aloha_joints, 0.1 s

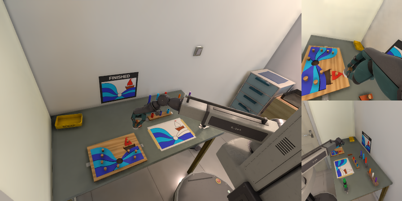R joints -57 87 112 30 -49 -19, 347 649 156, -24 21 -95, 35 93 12, 6, tips 15 37 121, 23 60 122, 6 57 123, -8 29 69, -17 30 61. Torso joints 640. Base. Camera -262 767 851, 75 -23 -62, -18 -97 14
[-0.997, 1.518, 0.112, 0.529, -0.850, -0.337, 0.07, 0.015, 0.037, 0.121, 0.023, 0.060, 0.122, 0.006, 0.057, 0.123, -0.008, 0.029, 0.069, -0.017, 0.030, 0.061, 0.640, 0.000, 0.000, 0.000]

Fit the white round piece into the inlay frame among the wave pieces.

[-1.087, 1.484, 0.113, 0.468, -0.762, -0.247, 0.00, 0.015, 0.042, 0.120, 0.023, 0.057, 0.121, 0.006, 0.054, 0.122, -0.008, 0.029, 0.067, -0.016, 0.031, 0.062, 0.640, 0.000, 0.000, 0.000]
